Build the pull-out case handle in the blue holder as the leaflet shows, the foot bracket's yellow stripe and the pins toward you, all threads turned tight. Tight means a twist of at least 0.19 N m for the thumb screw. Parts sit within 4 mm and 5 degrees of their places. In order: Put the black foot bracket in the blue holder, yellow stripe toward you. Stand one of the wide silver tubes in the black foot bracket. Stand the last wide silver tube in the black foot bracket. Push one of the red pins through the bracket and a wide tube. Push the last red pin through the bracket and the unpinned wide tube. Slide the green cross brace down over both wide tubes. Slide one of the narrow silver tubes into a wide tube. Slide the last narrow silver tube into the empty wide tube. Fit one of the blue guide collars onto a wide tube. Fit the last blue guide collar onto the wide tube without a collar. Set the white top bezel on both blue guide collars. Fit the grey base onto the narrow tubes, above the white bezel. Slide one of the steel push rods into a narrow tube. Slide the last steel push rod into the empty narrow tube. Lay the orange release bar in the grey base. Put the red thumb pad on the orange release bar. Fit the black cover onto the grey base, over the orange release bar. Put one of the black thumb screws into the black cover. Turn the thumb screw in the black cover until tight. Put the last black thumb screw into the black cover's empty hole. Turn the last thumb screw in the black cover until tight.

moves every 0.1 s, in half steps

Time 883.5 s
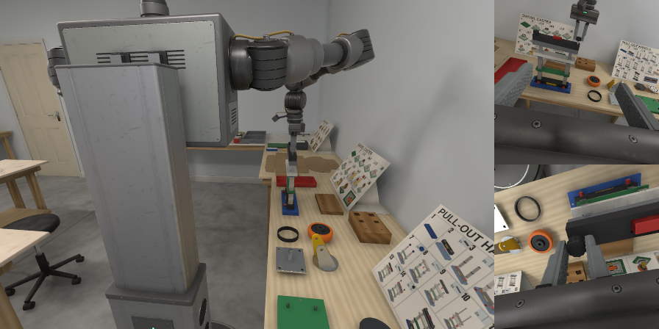C519 R548569489500600500514500599023e587473450 L441544505598516489489500401110e323499486

R500510498
R500512498
R500512500
R500512502
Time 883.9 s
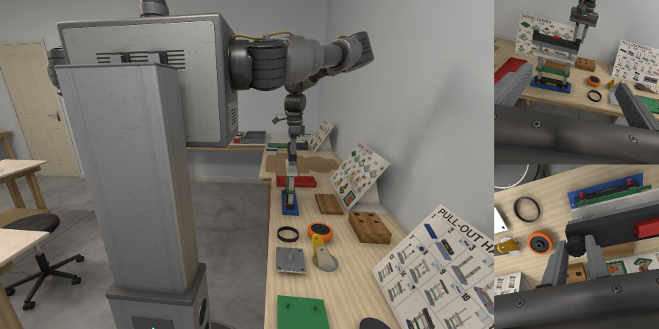C519 R548571489500600500514500599023e587475451 L441544505598516489489500401110e323499486

R500508500
hold
R500500500
hold
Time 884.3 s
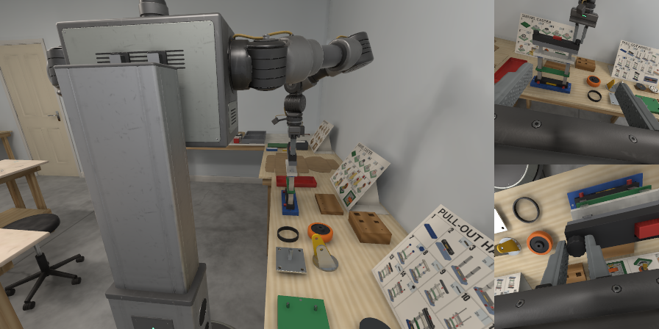C519 R548572489500600500514500599023e587475451 L441544505598515489489500401110e323499486

hold
hold
R500500498
hold
R500500498500524500500
